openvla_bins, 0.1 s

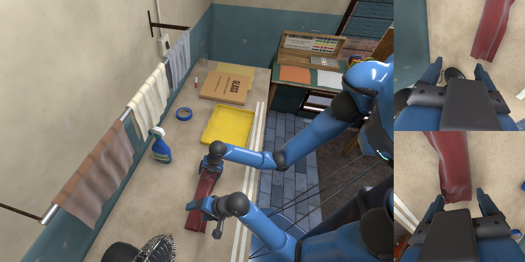R 61 218 1052, -12 63 77, -95 -30 10, 80. L 2 323 831, -59 39 71, 76 58 31, 79. Base. Camera 1845, -1 -66 -75

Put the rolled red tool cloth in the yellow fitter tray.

130 126 132 128 129 127 230 127 135 135 124 136 120 229 128 128 128
